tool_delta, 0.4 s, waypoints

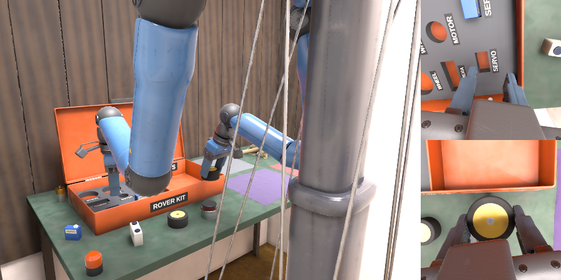R 5 362 1021, -28 92 26, 68 0 74, 62. L -299 381 898, 0 100 1, 36 1 -93, 40. Base. Camera 492, 0 24 97, 100 -1 0

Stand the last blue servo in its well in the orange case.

R618404548507500486490 L380562518500501551500 B500500500
